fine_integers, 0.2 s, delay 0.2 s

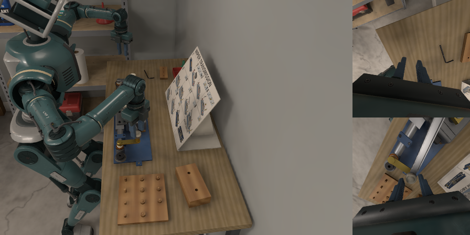R 394 -296 142, 0 -1 -100, 63 77 0, 37. L 340 381 112, 0 0 -100, 87 -50 0, 27. Base. Camera 395 -1144 928, 13 75 -65, 99 -14 4
39375,-29588,14239,10542,29539,-73,3703,33994,38055,11196,-27207,-15708,-1,2744,0,0,0

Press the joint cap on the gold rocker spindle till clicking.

38071,-29612,18810,10542,29542,-76,4816,33997,38056,11195,-27206,-15708,1,2744,7,-9,0
